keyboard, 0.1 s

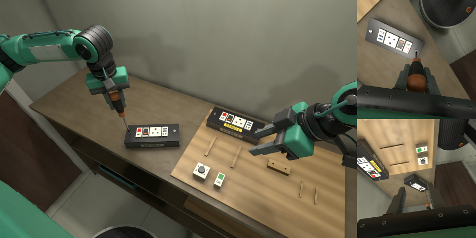R 176 392 258, -49 83 27, -49 -1 -87, 46. L -218 431 445, 0 100 -1, -97 0 -25, 29. Base. Camera 635, -3 76 65, 100 4 0

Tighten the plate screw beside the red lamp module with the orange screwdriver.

L> a1 e12 x10
